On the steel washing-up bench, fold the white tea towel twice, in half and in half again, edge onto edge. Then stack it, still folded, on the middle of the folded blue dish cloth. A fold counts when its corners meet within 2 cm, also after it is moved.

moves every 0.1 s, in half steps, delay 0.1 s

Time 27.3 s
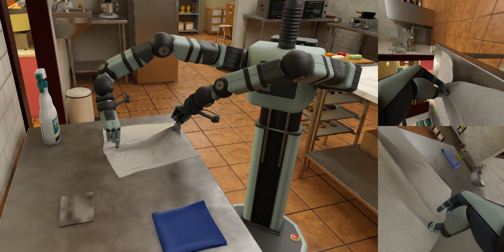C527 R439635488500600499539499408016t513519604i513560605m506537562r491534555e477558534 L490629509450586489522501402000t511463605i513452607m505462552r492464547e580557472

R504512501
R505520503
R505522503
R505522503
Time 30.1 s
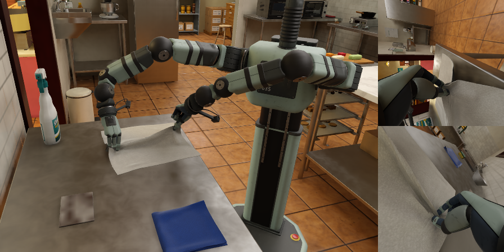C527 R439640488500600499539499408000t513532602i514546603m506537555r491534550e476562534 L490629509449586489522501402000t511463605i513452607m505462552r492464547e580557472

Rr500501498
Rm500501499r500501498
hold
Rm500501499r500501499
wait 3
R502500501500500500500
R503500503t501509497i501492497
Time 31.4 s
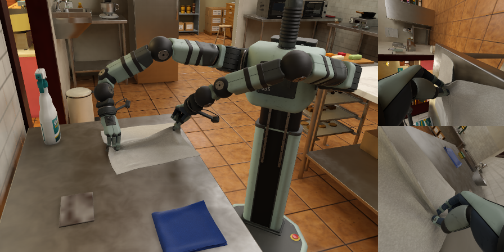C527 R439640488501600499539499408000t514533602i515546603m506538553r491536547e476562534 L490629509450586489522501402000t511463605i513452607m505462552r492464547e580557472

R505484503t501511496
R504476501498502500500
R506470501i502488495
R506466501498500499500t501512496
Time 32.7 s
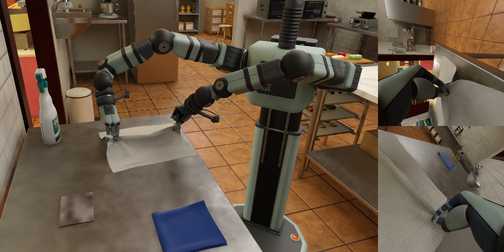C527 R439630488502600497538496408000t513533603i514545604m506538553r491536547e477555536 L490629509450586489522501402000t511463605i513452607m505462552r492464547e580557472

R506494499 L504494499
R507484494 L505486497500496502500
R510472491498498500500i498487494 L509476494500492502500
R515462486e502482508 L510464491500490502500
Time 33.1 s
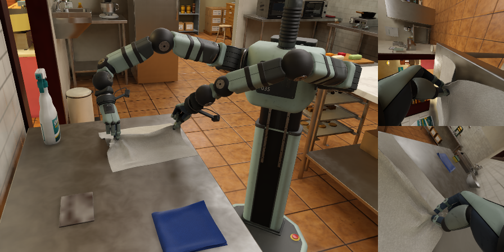C527 R439628488502600496538496408000t514534603i519545604m506538553r491536547e477555536 L490627508449585488524501403000t511463605i513452607m505462552r492464547e580556471

R518452479498496499500e502482510 L511454487500488502500
R520442473496494499500 L515446484500486502500
R522436464496494499500 L519440475502482501500
R529436456496494499500 L521440468502482501500
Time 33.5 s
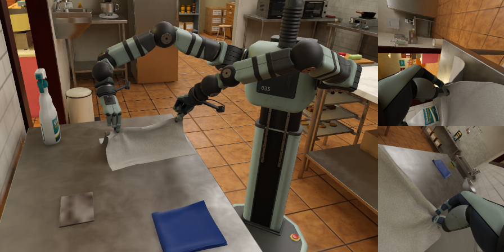C527 R441619483503600494541494409000t512534603i515545604m506538553r491536547e479549537 L492618505449585485531501405000t511463605i513452607m505462552r492464547e585549469

R533440449496494499500 L524444462502482501500
R536444442496494501500 L527450457500482502500
R539452438495492503500 L528456452500484500500
R544462432492488508500 L529462450500484500500e539484481
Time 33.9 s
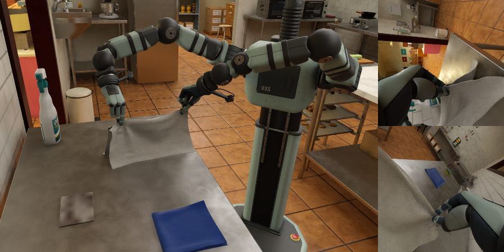C527 R448605470503600491546491412000t512534603i515545604m506538553r491536547e481545534 L497605496451585478546503411000t511463605i513452607m505462552r492464547e594541466

R547470429491486512500 L531470448500484500500
R550476425491488512500 L531476446500486500500
R550480423490490511500 L531480446500488500500
R548486425490490511500 L532484445500488500500
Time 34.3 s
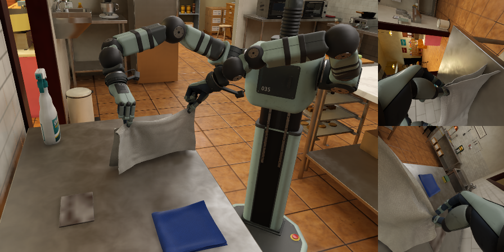C527 R458599454496599485555489417000t512534603i515545604m506538553r491536547e487543527 L504599484454585473555503417000t511463605i513452607m505462552r492464547e603537462

R547488428492490510500 L532486443500488500500
R547486428492490510500 L532486443500490500500
R547486428492490510500 L532486443500490500500
R546484426492490510500 L532486443500488500500
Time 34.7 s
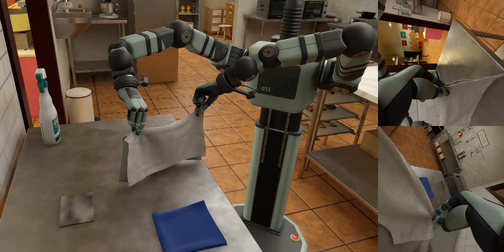C527 R467596437490597478562489422000t512534603i515545604m506538553r491536547e492545518 L510596471456585469562503422000t511463605i513452607m505462552r492464547e611535458

R547484428492490508500 L532486443500488500500
R546486432492492508500 L530486444500490500500e531504485
R541488439494492508500 L528488450500490500500e527506485
R535490447494492508500 L525488457500492500500
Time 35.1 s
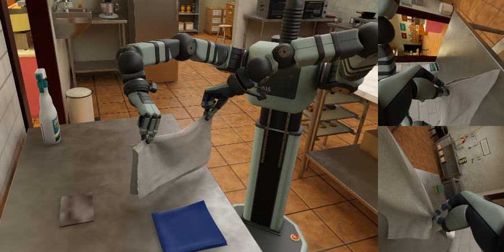C527 R476593420486595472568489427000t512534603i515545604m506538553r491536547e495554510 L516594458459585466568504427000t511463605i513452607m505462552r492464547e619534455

R528492461496496507500 L521490466498494500500
R522492472495496505500 L515492476498494500500
R517494484 L511496487
R509498496
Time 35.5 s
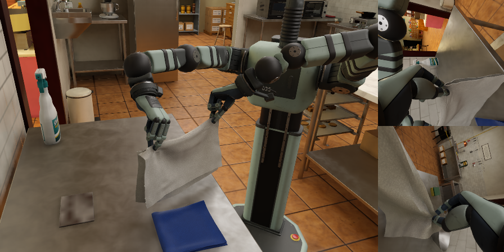C527 R481592411483594469571490431000t512534603i515545604m506538553r491536547e499562504 L520592451461584464572503430000t511463605i513452607m505462552r492464547e623534454

L502498500
hold
hold
hold
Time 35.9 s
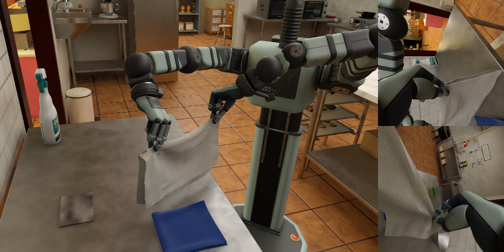C527 R481592410483593469571490431000t512534603i515545604m506538553r491536547e500563503 L520592450461584464572503431000t511463605i513452607m505462552r492464547e624534454

hold
L501500504
hold
hold
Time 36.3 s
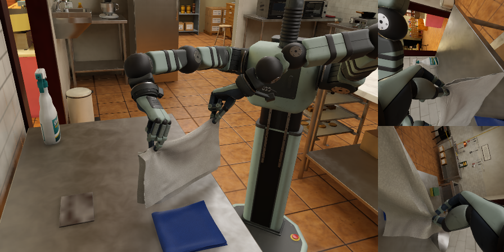C527 R481592410483593469571490431000t512534603i515545604m506538553r491536547e500563503 L520592451461584464572503430000t511463605i513452607m505462552r492464547e624534454

hold
hold
hold
hold
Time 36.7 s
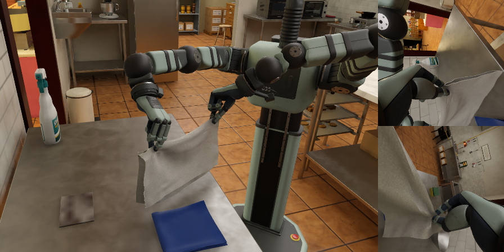C527 R481592410483593469571490431000t512534603i515545604m506538553r491536547e500563503 L520592451461584464572503430000t511463605i513452607m505462552r492464547e624534454

hold
hold
R499514513 L497512507
R492530520 L489530515
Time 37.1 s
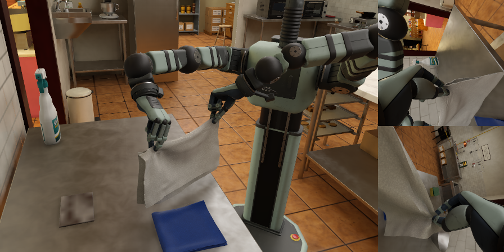C527 R481592410483593468571489431000t512534603i515545604m506538553r491536547e500563503 L520592451461584463572503431000t511463605i513452607m505462552r492464547e624534454

R481548531 L477548526502500500500
R470562540498500499500e473526517 L467558534
R462570550495498495500e466534522 L459566542
R457570555492498492500e465538527 L454568548500500502500
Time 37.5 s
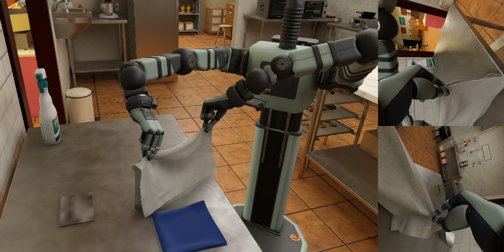C527 R475604416484593467571488431000t512534603i515545604m506538553r491536547e496565506 L514604456461585464572504431000t511463605i513452607m505462552r492464547e617538453

R455568556494500491500e466540529 L452568550
R453568556494500493500e464548531 L452568550500500502500
R455566556495500495500e468552532 L453566552
R453566556495500495500 L452566550502500501500
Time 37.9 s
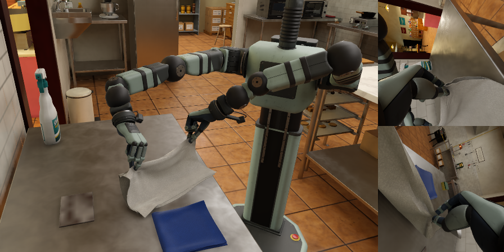C527 R464619428490592463571480432000t512534603i515545604m506538553r491536547e488573512 L503619467461585465572505431000t511463605i513452607m505462552r492464547e603547455

R453562556492502494500 L452564550
R453558556492502494500 L454560550501500504500e442558526
R457548553495500495500 L458548549e453554525
R463538545497500497500 L462536542
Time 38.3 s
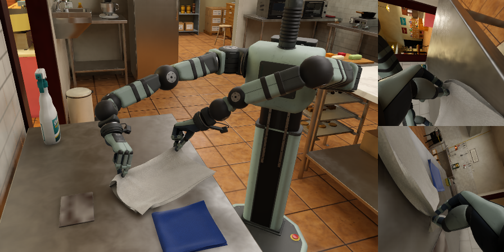C527 R454632437493591458569474433000t512534603i515545604m506538553r491536547e482584521 L493631477460585466572506431000t511463605i513452607m505462552r492464547e590558460

R472526537497500497500 L469526534
R480516529497500497500 L477518526t502486496i502516495
R490506519t502504499i500496498m500499502r500499502 L488508517t502496499i501507498m500500502r500501502
R498498509t501487501i498513501m500498506r500499504 L496500509t501515501i500490500m500501506r500501504
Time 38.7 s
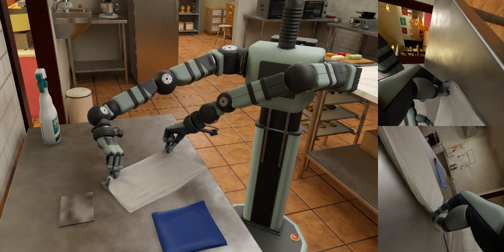C527 R446639445497590456568470434000t512534603i515545604m506538553r491536547e480591526 L485638485459585466572507431000t511464605i513452607m505462552r492464547e582565466

R501496506t501475501i498525501m499499506r500497506 L499496504t502523500i499477499m500500506r500502508
R504494507t500474501i498526501m499500505r500498506 L499496504t501527498i499473498m500501507
R502494508i499516500m500500505r500499505 L497494507i500482497m500500502
R500494508t501486500m500500504 L497494507i500493498m500501504r500500502
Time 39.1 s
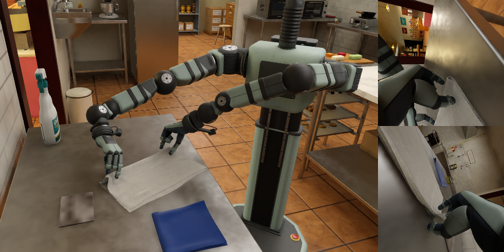C527 R445638446497590456569470434021t512517604i513566606m505536559r491533553e479591527 L484638486459585466572507431021t513482606i513436607m505463559r492466554e581565467

R502490508t502489500 L497488505t500504500
R504480507t502491500 L499478504m500500502
R505466505 L500466502
R507456503t500502500 L504460501
